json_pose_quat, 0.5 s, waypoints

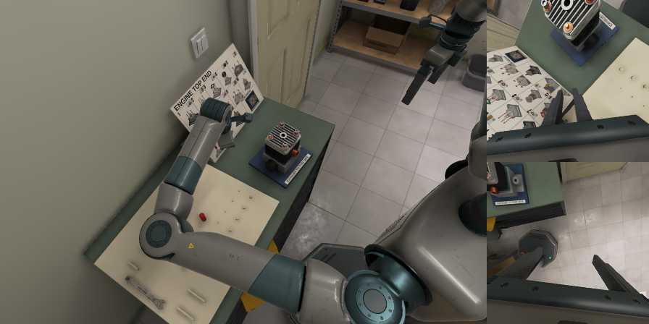R 354 -400 328, 0 0 -100, 0 -100 0, 128. L 685 141 188, 24 -21 -95, -87 38 -30, 24. Base. Camera 168 412 988, 44 -27 -86, -62 -78 -6
{"right": {"position": [0.354, -0.400, 0.328], "rotation": [0.000, -1.000, 0.000, 0.001], "gripper": 0.128}, "left": {"position": [0.685, 0.141, 0.188], "rotation": [0.044, -0.534, 0.830, -0.155], "gripper": 0.024}, "base": [0.000, 0.000, 0.000]}

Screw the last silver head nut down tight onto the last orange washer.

{"right": {"rotation": [0.001, -1.000, 0.000, 0.001]}, "left": {"position": [0.746, 0.226, 0.157], "rotation": [-0.005, -0.754, 0.619, -0.222]}}
